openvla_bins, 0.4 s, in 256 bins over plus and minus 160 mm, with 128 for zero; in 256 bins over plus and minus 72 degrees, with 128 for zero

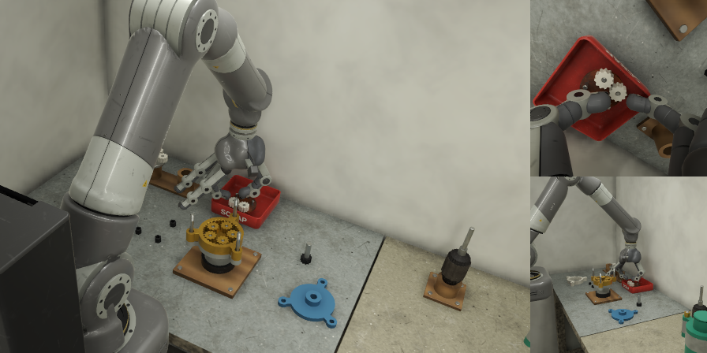R -73 47 1308, -13 81 57, -95 6 -30, 19, tips 0 -22 158, 30 125 157, 0 20 160, -30 125 157. Camera 853, 11 -81 -58

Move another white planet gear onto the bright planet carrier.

127 133 132 128 128 128 32 128 128 128 128 128 128 128 128 128 128 128 128
